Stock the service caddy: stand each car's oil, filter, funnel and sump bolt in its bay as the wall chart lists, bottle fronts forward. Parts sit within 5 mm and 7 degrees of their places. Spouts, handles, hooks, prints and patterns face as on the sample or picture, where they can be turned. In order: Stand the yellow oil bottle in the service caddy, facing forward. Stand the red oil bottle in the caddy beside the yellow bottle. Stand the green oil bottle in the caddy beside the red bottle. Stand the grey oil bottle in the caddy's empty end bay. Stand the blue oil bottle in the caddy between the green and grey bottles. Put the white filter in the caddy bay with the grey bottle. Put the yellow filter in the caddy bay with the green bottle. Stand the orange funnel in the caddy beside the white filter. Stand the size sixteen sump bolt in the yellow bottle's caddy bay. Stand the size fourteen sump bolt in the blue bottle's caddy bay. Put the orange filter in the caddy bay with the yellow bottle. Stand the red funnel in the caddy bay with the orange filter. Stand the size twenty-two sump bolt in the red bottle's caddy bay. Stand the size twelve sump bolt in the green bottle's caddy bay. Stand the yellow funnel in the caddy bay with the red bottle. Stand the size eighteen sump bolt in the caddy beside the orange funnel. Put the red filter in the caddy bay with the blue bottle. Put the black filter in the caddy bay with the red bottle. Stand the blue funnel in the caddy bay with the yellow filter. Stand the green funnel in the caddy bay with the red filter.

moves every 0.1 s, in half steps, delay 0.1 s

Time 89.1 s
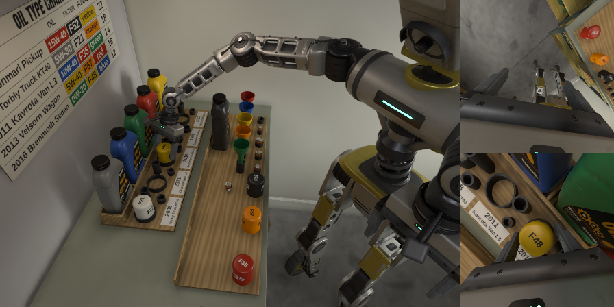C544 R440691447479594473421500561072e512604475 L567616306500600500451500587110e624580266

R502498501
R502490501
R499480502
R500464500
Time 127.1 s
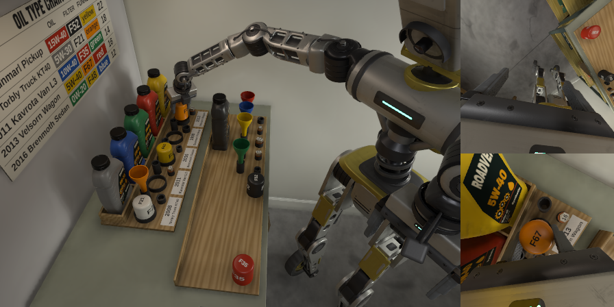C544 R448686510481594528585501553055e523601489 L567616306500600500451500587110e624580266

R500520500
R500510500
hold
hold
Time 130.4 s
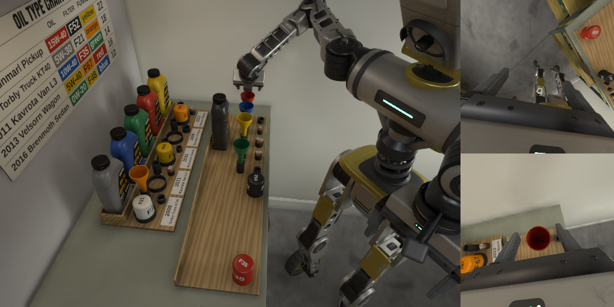C544 R519658510508576564599501486072e570587510 L567616306500600500451500587110e624579266

R498506499
R496514499
R496524501
R496532501
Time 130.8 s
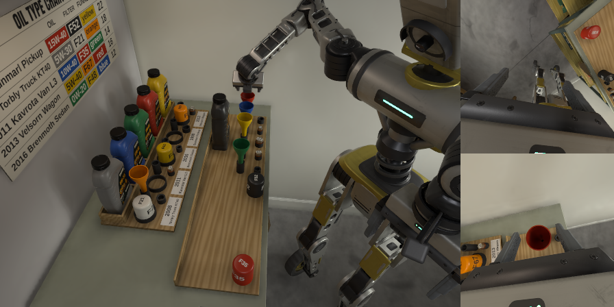C544 R519661510509576564599500486072e568587510 L567616306500600500451500587110e624579266

R498534499
R498532499e484512498
R500524500
R500514500
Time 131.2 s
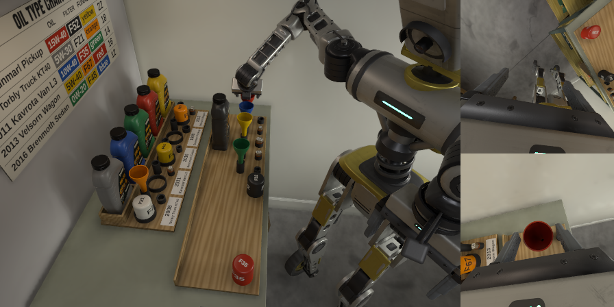C544 R518668510509576564599500486072e565588510 L567616306500600500451500587110e624580266

hold
hold
hold
R500500500500500500480
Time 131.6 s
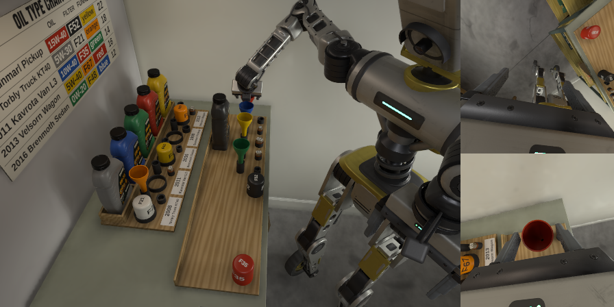C544 R518669510508576564599500486072e564589510 L567616306500600500451500587110e624580266

hold
hold
hold
R500496500
R500486500498500499495
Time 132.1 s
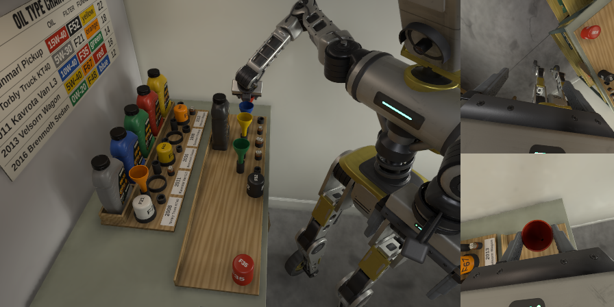C544 R518669510508576564599500486057e564589510 L567616306500600500451500587110e624580266

R500472500
R500456500500500500500
R500444500
R498438499500498500500
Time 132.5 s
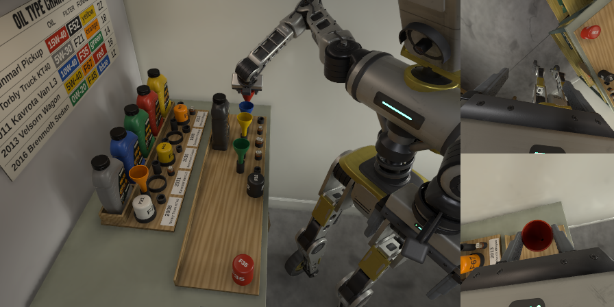C544 R518661510509577563599500486056e568588510 L567616306500600500451500587110e624580266

R484440504502488501500e523500500
R466446509502474501500
R442458515500460500500
R419472521500446500500
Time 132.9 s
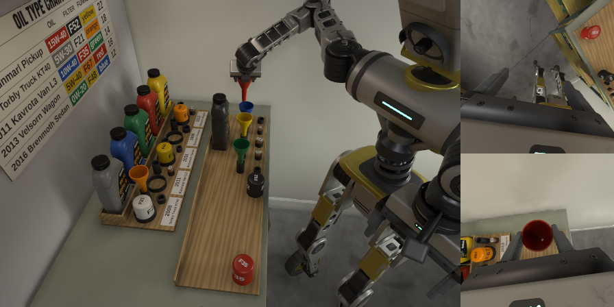C544 R513649511500577564600500500056e573587510 L567616306500600500451500587110e624580266

R406484523500438500500
R400490521499436502500
R398494521499436502500
R399498519499436502500e491508502
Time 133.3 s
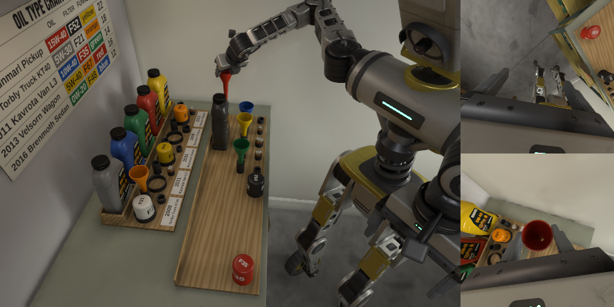C544 R490645517468577555587500550056e573584510 L567616306500600500451500587110e624580266

R399500517499436502500
R401504518499436502500
R404508516499434502500
R404510514499434502500
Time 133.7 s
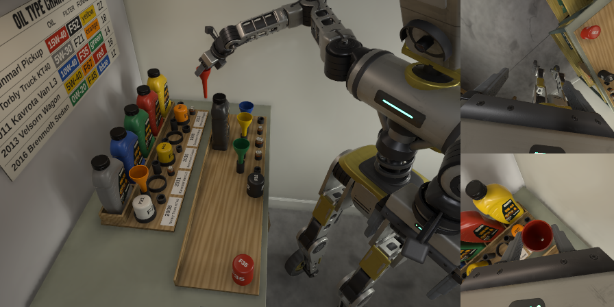C544 R471645520448577537558500582056e569586510 L567616306500600500451500587110e624579266

R411512514499440502500
R423518513501448502500
R435520510501454502500
R446522507499460502500
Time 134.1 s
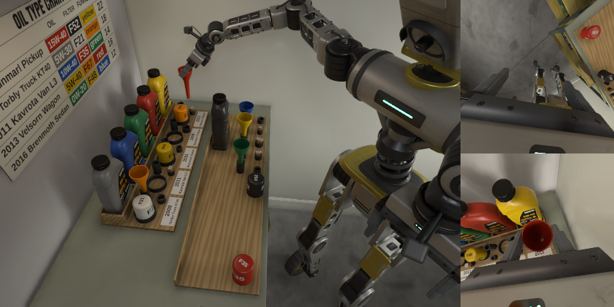C544 R451649524437577508514501599056e555590508 L567616306500600500451500587110e624580266

R459524507500464500500
R474516503502476501500
hold
hold
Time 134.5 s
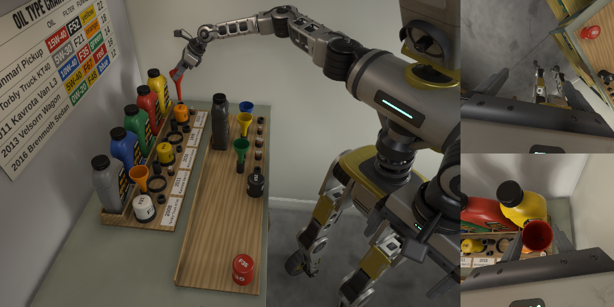C544 R445653524436577497496501600056e547593505 L567616306500600500451500587110e624579266

R502500501
hold
R500504500
R500510500
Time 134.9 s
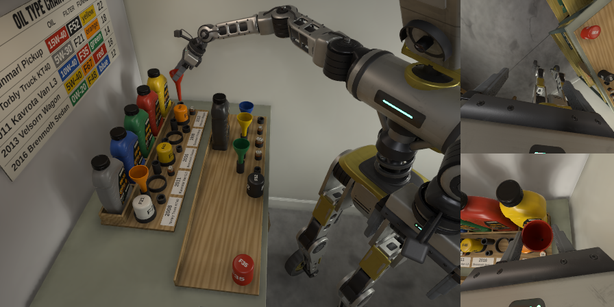C544 R445653524436577497496501600056e547593505 L567616306500600500451500587110e624579266

R500518500
R500530500
R500536500
R500538500
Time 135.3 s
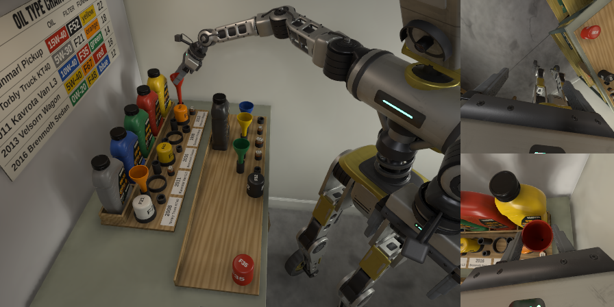C544 R445658524436577497496501600056e546594505 L567616306500600500451500587110e624579266

R500538500
R500536500
R499530502
R500522500501500502500
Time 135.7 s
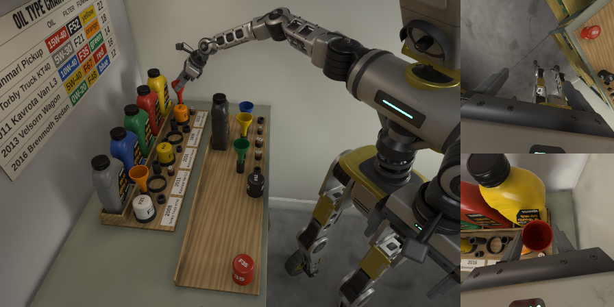C544 R445666524436577497496501600056e542595503 L567616306500600500451500587110e624579266

R500514500
hold
hold
hold
R500500500500500500513
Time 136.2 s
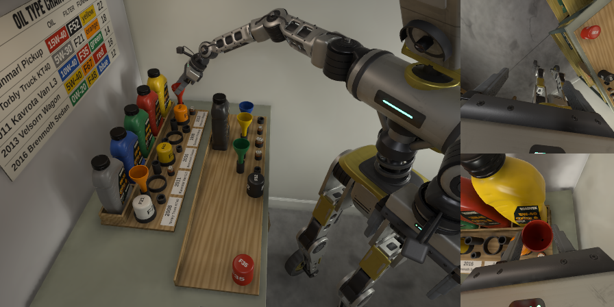C544 R445669524435576497496500600056e541595502 L567616306500600500451500587110e624579266

hold
R500500500
hold
R500496500
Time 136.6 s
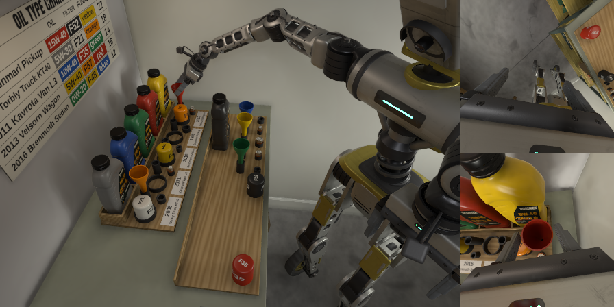C544 R445669524435576497496500600069e541595502 L567616306500600500451500587110e624579266

R500488500
R500476500
R501460498
R510454495499500498500
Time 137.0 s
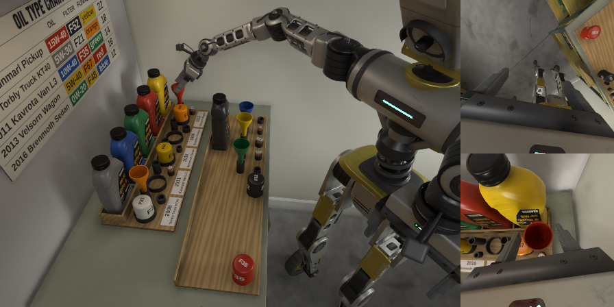C544 R445665524435576497496500600069e542595503 L567616306500600500451500587110e624579266

R529462485498502493500
R551476475499502489500
R575492463499502487500e569478522
R593500458501502484500
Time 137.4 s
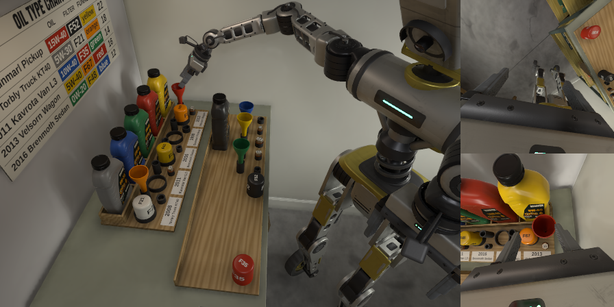C544 R453657520440580498497501600069e551591507 L567616306500600500451500587110e624579266

R604500457499502481500
R608498458497502480500
R607496460497502480500
R607496460499502481500e568462496
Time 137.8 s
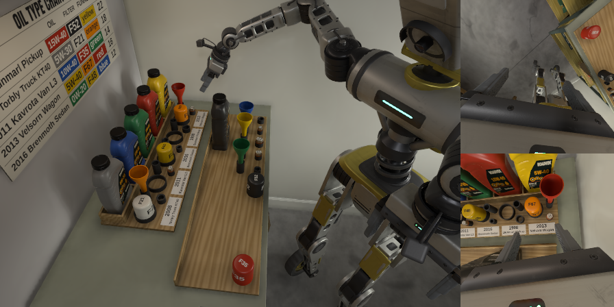C544 R476657511451587499499501600069e568583510 L567616306500600500451500587110e624580266

R609496460500504479500e567464492
R610496459498504479500
R606498457497502480500
R604502455497502480500
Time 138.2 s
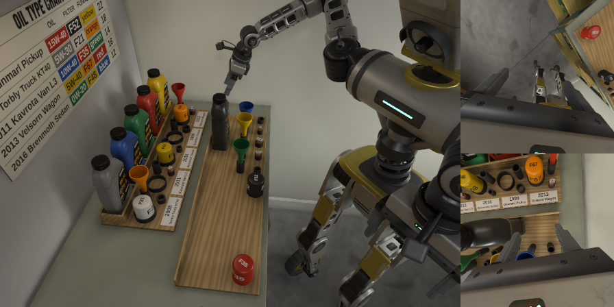C544 R502655501465594500502501600069e586571507 L567616306500600500451500587110e624580266

R604508451498504479500e545468480
R597518445500504479500e534474483
R586534439499502483500e516478488
R571550435498502487500e494496500
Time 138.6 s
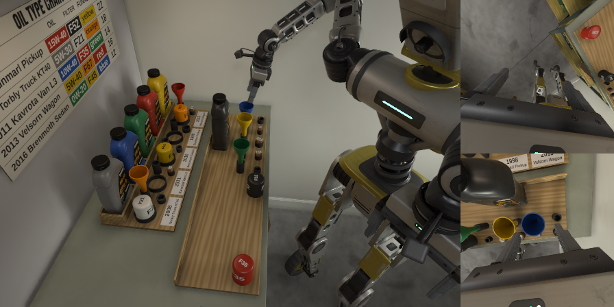C544 R523659489479598501505500600069e593565503 L567616306500600500451500587110e624580266

R548564433498502491500e470522516
R525576434499500496500e451548527
R506582441e434572529
R493574450501500498500
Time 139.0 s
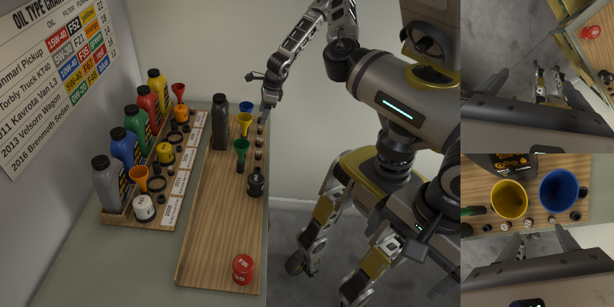C544 R530676475483598501505500600069e583575508 L567616306500600500451500587110e624580266

R489554466
R491534481
R496514491
hold
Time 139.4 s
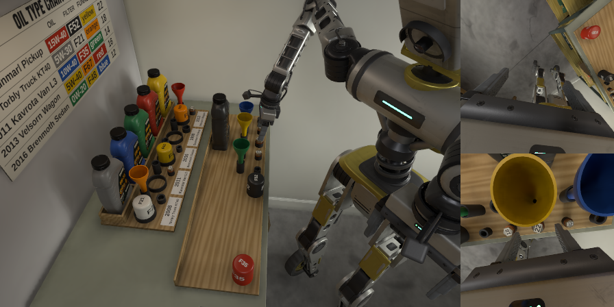C544 R528684469483599501505500600069e574582510 L567616306500600500451500587110e624580266

hold
hold
R499508502
R499518504
R497528503
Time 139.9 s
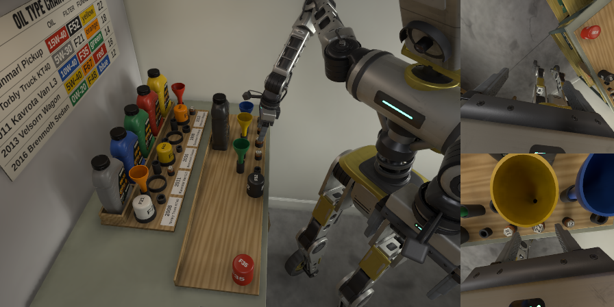C544 R528685470483599501505500600069e573583510 L567616306500600500451500587110e624580266

R498536501
R499532502
R500524500
hold
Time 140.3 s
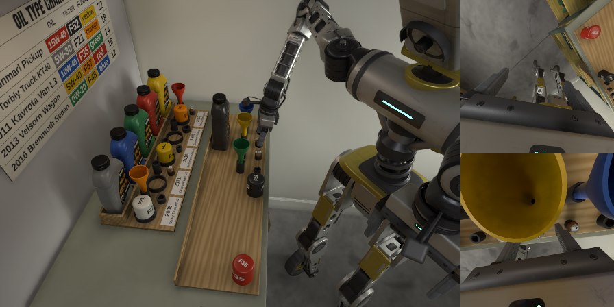C544 R528691470483599501505500600069e569586510 L567616306500600500451500587110e624580266

R500504500
hold
R500500500
R500498500500500500460
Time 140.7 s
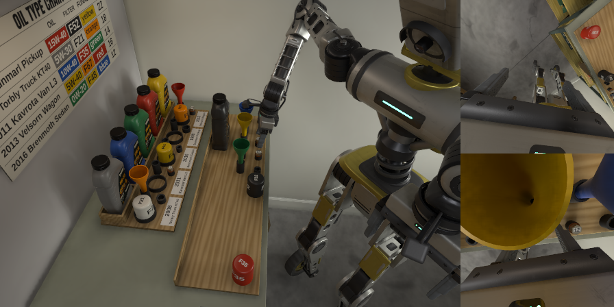C544 R528693470483599501505500600069e567587510 L567616306500600500451500587110e624580266

R500498500500500500460
R500500500500500500460
R500500500500500500471
hold
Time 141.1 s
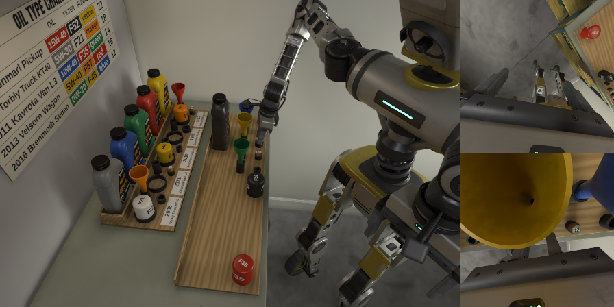C544 R528693470483599501505500600024e568587510 L567616306500600500451500587110e624580266

hold
hold
R499492502
R499480502
R499460504500498500500
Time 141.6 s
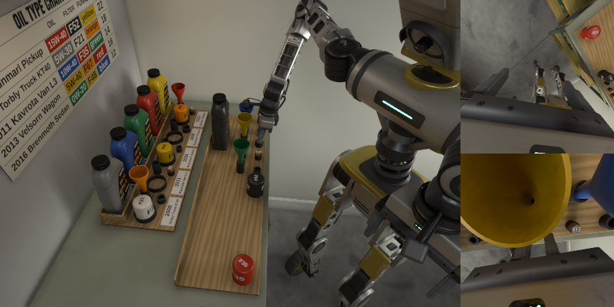C544 R528692470483599500505501600024e568587510 L567616306500600500451500587110e624580266

R497444510502496501500
R493428519502492501500
R488414526500488500500e556442485
R484406529499490502500e562438480
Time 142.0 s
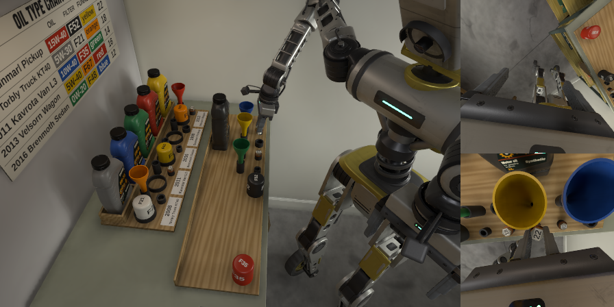C544 R526675474483599500499500600024e579575508 L567616306500600500451500587110e624580266

R479402529e555446476
R471400523500506500500e540464482
R460402516498518499500
R445410511498534499500
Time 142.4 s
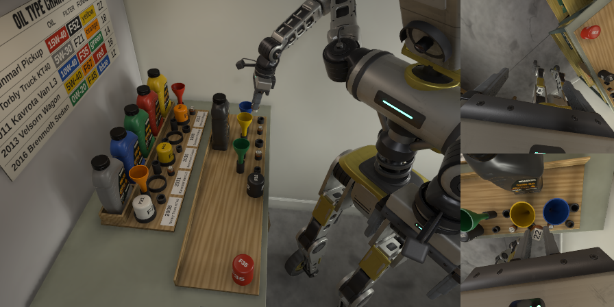C544 R522656479483599500501500600024e588567505 L567616306500600500451500587110e624580266

R433420510500546500500
R420436510500554500500
R409452513500556500500
R401474518500556500500
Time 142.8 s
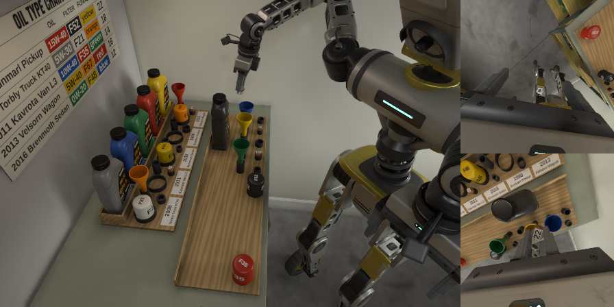C544 R506639481484599506537500593024e581565505 L567616306500600500451500587110e624580266

R396494520502554501500
R398516521502550501500
R403534520500546500500
R409552520501540502500
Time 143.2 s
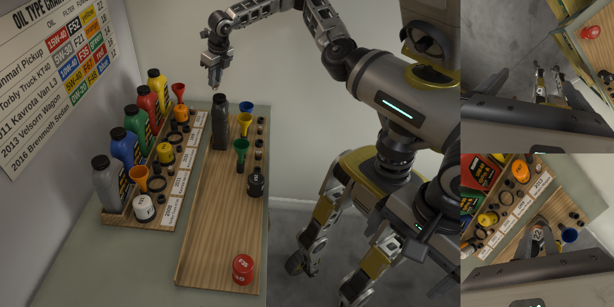C544 R481641486489599512573500568024e553574505 L567616306500600500451500587110e624580266

R418566518501534502500
R429578517502528501500
R437586515502524501500
R448594514501518502500
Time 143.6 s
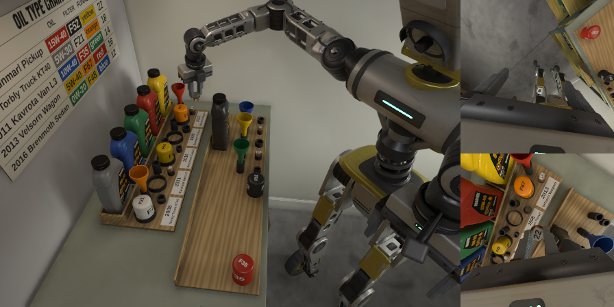C544 R466655489492599514586500551024e540585502 L567616306500600500451500587110e624580266

R455596512501514502500
R462596510501512502500
R470592510504510501500
R481568509504506501500
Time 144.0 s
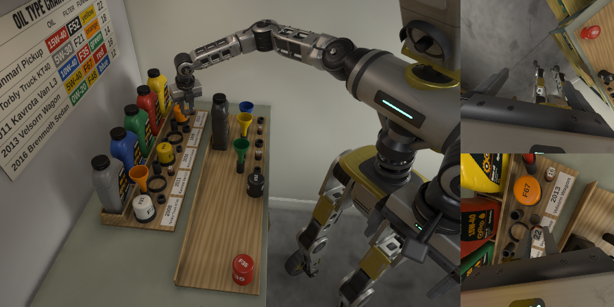C544 R457679492494599515592500539024e528604493 L567616306500600500451500587110e624580266

R488542505501502502500
R493518502
hold
hold
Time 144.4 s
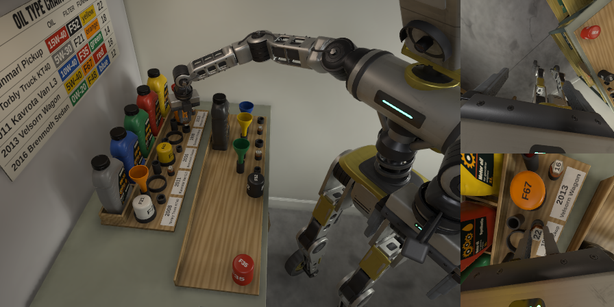C544 R455685492494599516593500537024e527608491 L567616306500600500451500587110e624580266

hold
R499506502
R499514504498498499500
R499524504
R498528501
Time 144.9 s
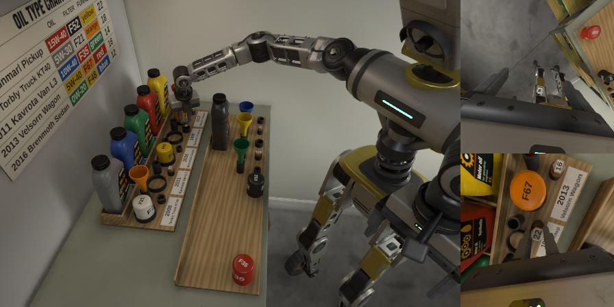C544 R455686493494599515592500538024e526609491 L567616306500600500451500587110e624580266

R500524500
R500516500
hold
hold
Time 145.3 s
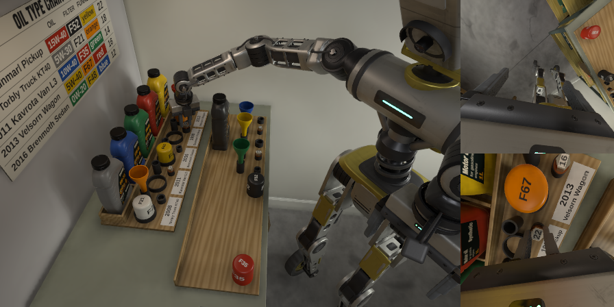C544 R455692493494599515592500538024e525611489 L567616306500600500451500587110e624580266

hold
R499500502500500500517
hold
hold
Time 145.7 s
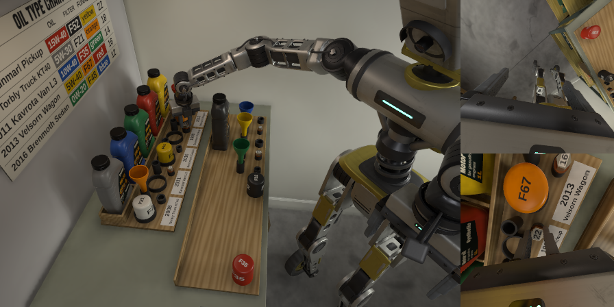C544 R455692493494599515592500538041e525612489 L567616306500600500451500587110e624580266

hold
R501494498
R501486498
R502472501500498500500
R503458503
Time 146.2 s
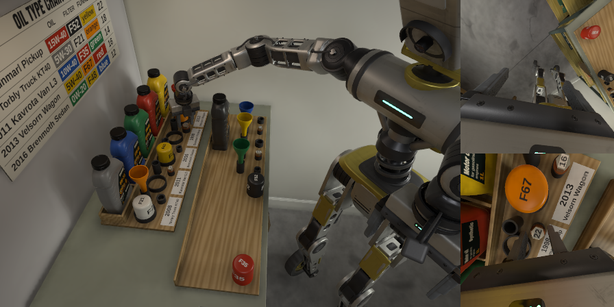C544 R455690493494599515592500538041e526611489 L567616306500600500451500587110e624580266

R513452514498490499500
R527458529496474499500
R548468545494458498500
R569478557492444498500
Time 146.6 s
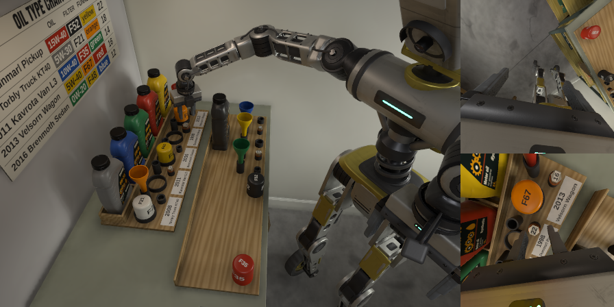C544 R459680497492599512586501551041e533599497 L567616306500600500451500587110e624580266

R583486559492436498500e555406532
R591490553494434500500e554410522
R598494543493434502500e558422516
R603496534495434505500e562440516
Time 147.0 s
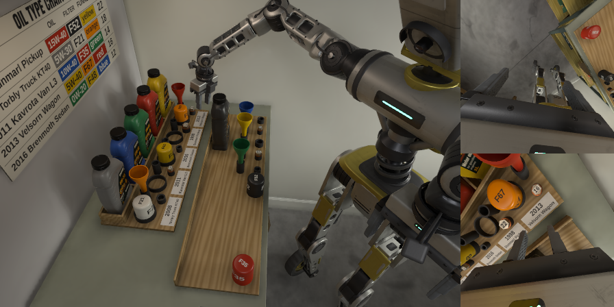C544 R475677508489599504557503582041e541583502 L567616306500600500451500587110e624580266

R604498521494432507500e567450513
R607500512496432507500e573462513
R607502497498434508500e582474513
R607504483497434510500e592484512
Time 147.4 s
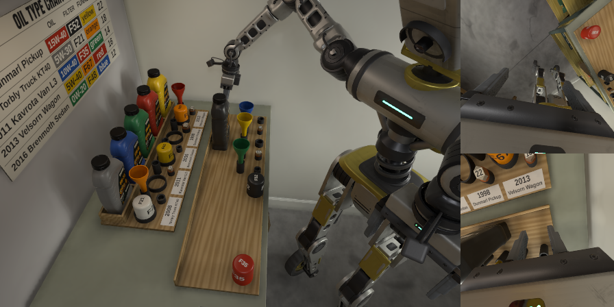C544 R498677514485599493509508599041e556571505 L567616306500600500451500587110e624580266

R601508466497434512500
R593512450498434514500
R579516433500434515500
R560522420499434516500
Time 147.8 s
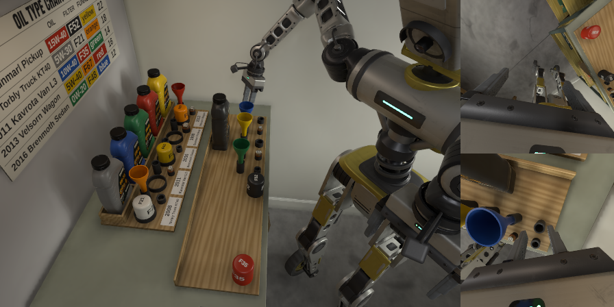C544 R521678506481597483460508591041e576569507 L567616306500600500451500587110e624580266

R540522418499442516500
R522518429499456512500
R509512453500472508500
R502506480499488504500
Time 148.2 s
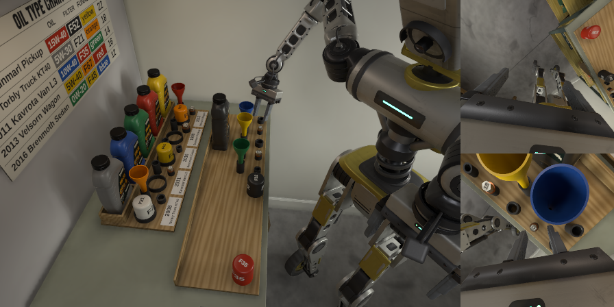C544 R530683489479594474425501566041e582571507 L567616306500600500451500587110e624580266

hold
hold
hold
R499508502
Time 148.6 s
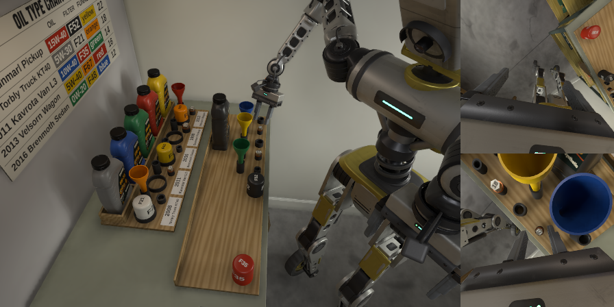C544 R531683487479594473421500562041e582572507 L567616306500600500451500587110e624580266

R501518504
R501530504
R499536502
R500532500
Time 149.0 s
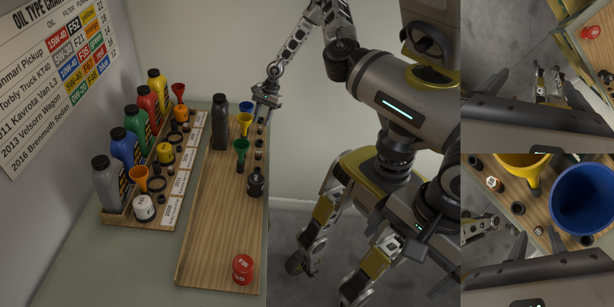C544 R531687488479594473422500562041e581575508 L567616306500600500451500587110e624580266

R499524502
R500512500
hold
hold
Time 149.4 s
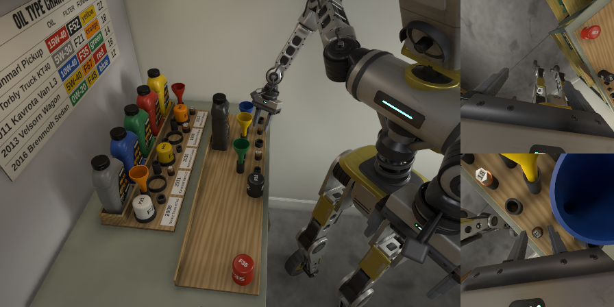C544 R531693487479594473422500562041e578579509 L567616306500600500451500587110e624580266

R500500500
R500500500500500500460
hold
hold
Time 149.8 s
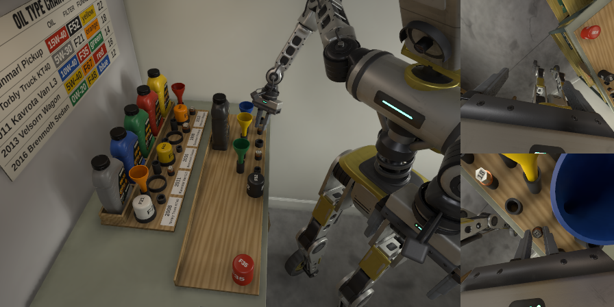C544 R531693487479594473422500562015e578579509 L567616306500600500451500587110e624580266

hold
hold
R500492500
R500480500
R499462504e527478493
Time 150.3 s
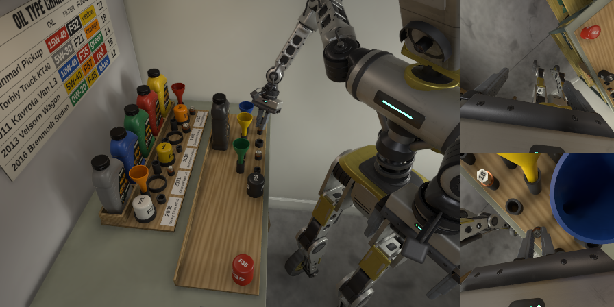C544 R531691487479594473422500562015e578578509 L567616306500600500451500587110e624580266

R495450509e540474491
R488446528
R476446547
R461446564
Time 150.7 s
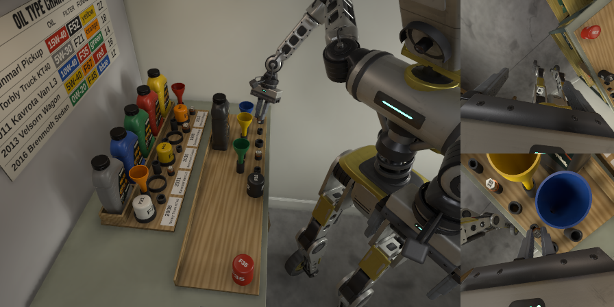C544 R529680492479594473422500562015e585573507 L567616306500600500451500587110e624580266

R447448570
R431450559
R419452543
R409456520
